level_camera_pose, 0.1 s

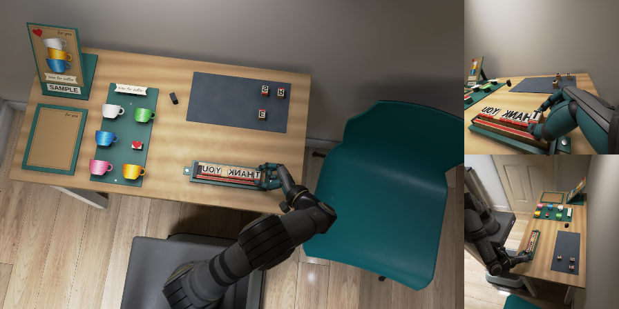R 83 1215 250, -82 56 11, 14 0 99, 12, tips 14 22 104, 13 55 105, 6 38 53. Base. Camera 2068, 1 97 25, 100 -1 0
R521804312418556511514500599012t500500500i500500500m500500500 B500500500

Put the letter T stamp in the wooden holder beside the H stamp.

R521806313418556511514500599000t501510498i501491498m500500501
